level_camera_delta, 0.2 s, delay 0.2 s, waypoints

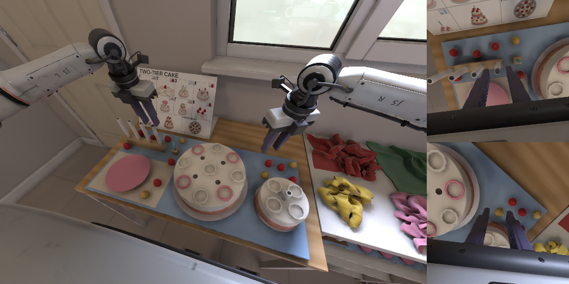R 196 379 310, -4 99 10, 96 1 27, 36. L -241 359 425, 3 99 13, 96 0 -27, 36. Base. Camera 554, 0 75 66, 100 0 0

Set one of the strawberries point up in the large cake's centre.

R541578524504484500500 L500502500500500500500 B500500500
